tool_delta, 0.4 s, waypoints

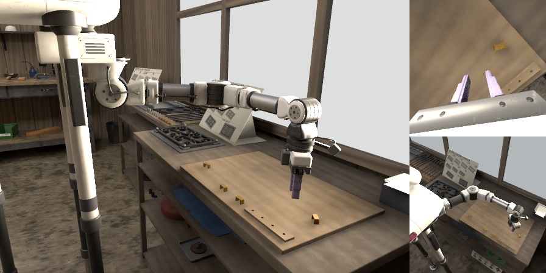R 254 369 739, -1 100 0, -17 0 -99, 36. Base. Camera 434, 0 28 96, 100 -1 0

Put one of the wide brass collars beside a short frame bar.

R549564506500501493500 B500500500
